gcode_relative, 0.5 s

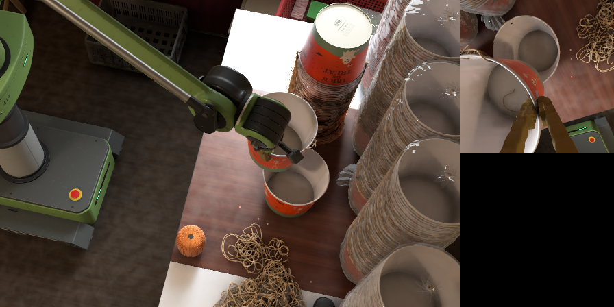R 891 -172 302, 6 26 -96, -25 -93 -26, 0. Camera 875 -790 1482, -5 45 -89, 98 20 5

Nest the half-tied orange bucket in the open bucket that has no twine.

G91 G1 X62.6 Y-37.7 Z-0.6
